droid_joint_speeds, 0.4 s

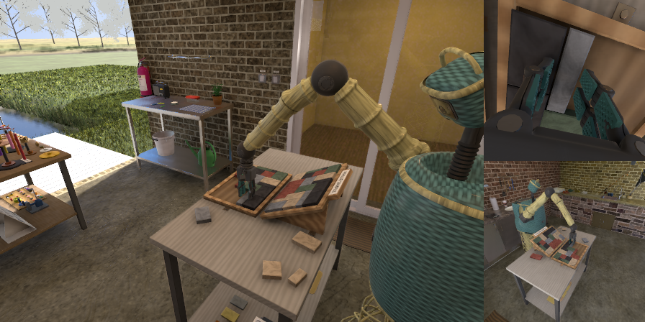R joints 138 -13 -2 98 16 -41 84, 777 -129 52, 0 0 -100, 100 2 0, 42. Torso joints 567. Base. Camera 192 806 756, 49 -76 -43, -84 -54 -1

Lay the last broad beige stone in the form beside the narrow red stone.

[0.01, 0.00, 0.00, 0.00, 0.00, -0.02, 0.00, 0.70, 0.000, 0.000, 0.000, 0.000]
